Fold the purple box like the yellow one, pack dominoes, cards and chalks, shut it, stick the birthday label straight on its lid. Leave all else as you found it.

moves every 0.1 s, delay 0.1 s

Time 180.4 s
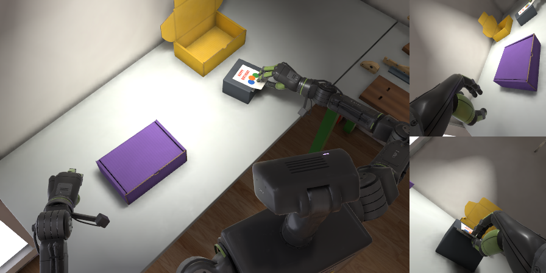C558 R552790485434564539445423534000t515539623i523553625m506555624r490541557l479541552e647764406 L413763369481594527499527404032t515477624i524431626m506430625r490460566l479461560e432740259

R503468498r499501499 L508507524505487480500t500498500i499502500m500501500
R505461496r500502499 L509507524505486480500t501491498i499505499m500504499r500499498l500500498
R509457494t500503500 L509508523504486480500t500498500i500501500m500501500r500500499l501500500
R510457491 L508509523504487479500t500501500i500498500
R496465486m500498499 L508509523505487479500t499503501r500500501l500500501
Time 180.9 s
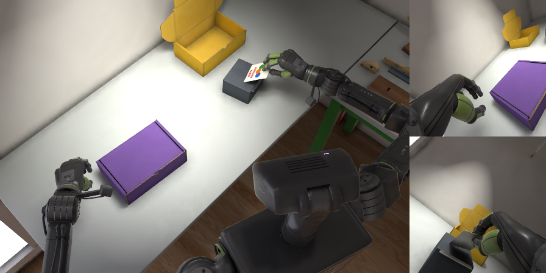C558 R555771484435564540445423534000t516540623i524551624m506555624r490543556l478542551e652752406 L419768382509594533533528410021t516471624i523435625m506434625r490460565l479461559e427736268

R478475481t500504499 L509509523505486480500
R464487475500501500500m499497499 L508509523505487481500
R457495471500503500500 L508508523504488482500
R456500470499504500500i499497500 L507506518502492488500
R456499470499504500500 L507504513501497496500
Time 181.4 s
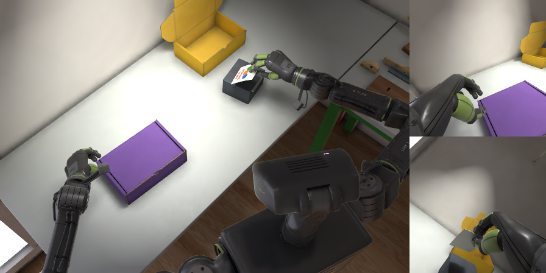C558 R537762470436565542446424536000t515540623i524552625m506554624r490543556l478542551e650747410 L425773396533583545561517423025t515473624i523433625m506433625r490460566l479461560e422735279

R456499469500504499500e473509520 L504502507
R456499469500505499500t500505499m500497499e468509522
R457499469500505500500e462511522 L500499499
R457499469500505500500i500497499
R457499470500505500500t499506498i500496499
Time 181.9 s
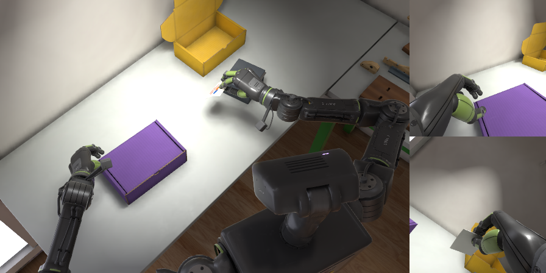C558 R515762455440565546449424540000t515540624i523551626m506553624r490543556l478542551e636752419 L425773398533582546562518423025t515473624i523433625m506433625r490460566l479461560e422735281

R456499470500505499500m500497499
R456499471500505499500e442511514
R457498471500505500500t500507498e439509509
R457498470500505500500e438509504
R458499470499504500500m500496498e438509498
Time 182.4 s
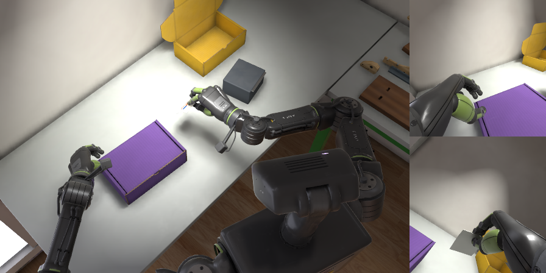C558 R490762439445566551452425545000t515540624i524550626m506553624r490543556l478542551e606759427 L425773398533582546562518423025t515473624i523433625m506433625r490460566l479461560e422734281

R458499470500504500500e438506493
R457499469500505499500e437504488
R457498469500505500500e438502483
R457499470500504500500e443501479
R457499470500503500500e446497476
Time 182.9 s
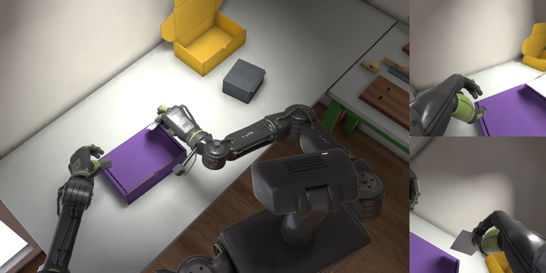C558 R466762423450567555455426550000t515540624i524550626m506553624r490543556l478542551e572762423 L425773398533582546562518423025t515473624i523433625m506433625r490460566l479461560e422734281

R460500471e453485479
R472508479e469482487
R485515489e483488493
R495512496e493496497 Le499498499
hold
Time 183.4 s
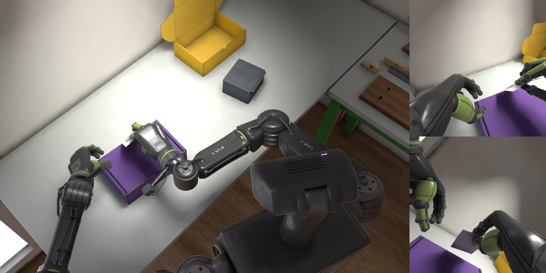C558 R450767413451567556456426550000t515540624i524550626m506553624r490543556l478542551e551757414 L425774398533582546562518423025t515473624i523433625m506433625r490460566l479461560e422735281

hold
hold
hold
hold
L501498499
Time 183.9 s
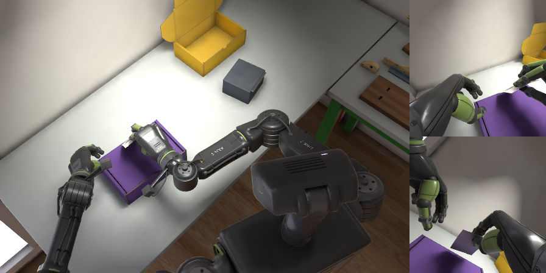C558 R450767413451567556456426550000t515540624i524550626m506553624r490543556l478542551e551757414 L425773398533582546562518423025t515473624i523433625m506433625r490460566l479461560e422734281

R502498499
L502498499
hold
hold
hold
R505503501493501508500
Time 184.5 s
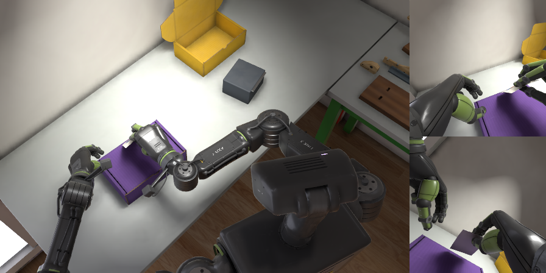C558 R450767412451567556456426550000t515540624i524550626m506553624r490543556l478542551e551757414 L425773398533582546562518423025t515473624i523433625m506433625r490460566l479461560e422734281

R508506501487501515500
R508508499491500512500
R506507496
R506508493501500502500e501505498
R507507492e501503499
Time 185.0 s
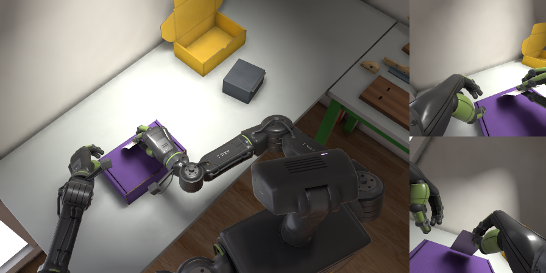C558 R453770412442565549468426560000t515540624i524550626m506553624r490543556l478542551e555764414 L426773398533582546562518423025t515473624i523433625m506433625r490460566l479461560e422734281

R508508492501500501500
R508509492501500502500
R508511492502500502500
R507512493e503515494
R506513494502500501500e505520492
